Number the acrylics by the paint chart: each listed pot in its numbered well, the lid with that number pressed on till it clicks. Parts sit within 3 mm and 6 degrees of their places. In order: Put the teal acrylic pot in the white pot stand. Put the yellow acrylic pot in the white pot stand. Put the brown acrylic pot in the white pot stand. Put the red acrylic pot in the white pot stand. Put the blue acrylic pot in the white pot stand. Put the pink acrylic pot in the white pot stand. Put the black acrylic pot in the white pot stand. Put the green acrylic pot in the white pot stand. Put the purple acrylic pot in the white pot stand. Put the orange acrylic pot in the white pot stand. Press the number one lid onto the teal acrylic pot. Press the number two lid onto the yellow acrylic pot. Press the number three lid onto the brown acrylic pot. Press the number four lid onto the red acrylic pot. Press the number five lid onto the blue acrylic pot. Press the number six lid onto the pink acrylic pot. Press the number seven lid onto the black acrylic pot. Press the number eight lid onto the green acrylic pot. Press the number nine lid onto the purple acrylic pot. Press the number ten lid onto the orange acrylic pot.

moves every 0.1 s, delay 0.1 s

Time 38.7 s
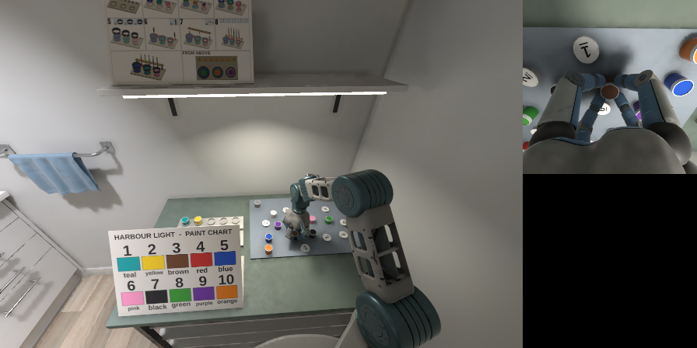C536 R536684383500600500424500565029t500476658i523500659m500524658r475500658e555573330

R497485501t500507497i491500495m500489495r510500496
R490477502m500491496r508500497
R478475504
R463482506m500491496r509500496
R451490508i490500496m500490496r510500496
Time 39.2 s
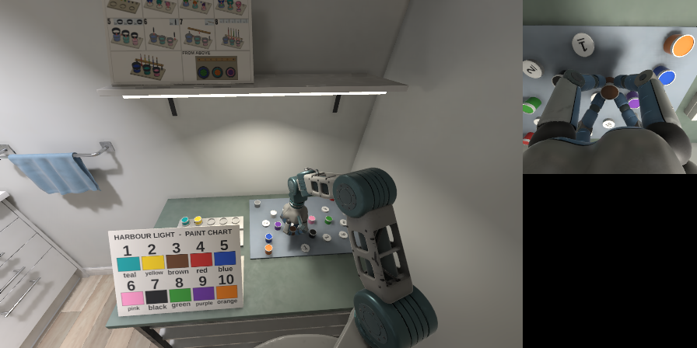C536 R530674385500600500424500565027t500477657i523500657m500523657r476500657e551570328

R446496509t500507497
R446499509501501500500i490500495m500489495
R446500509i489500495r511500495
R446499509t500508497i488500495m500488495e468514512
R446499510
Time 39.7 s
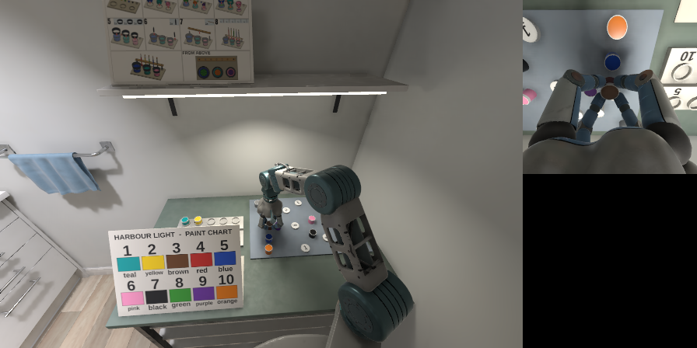C536 R501672389500600501425500566027t500477657i522500657m500523657r477500657e533575335

R446499509501499501500
R445500509502499501500
R446500509502500500500
R446499510
R446499510
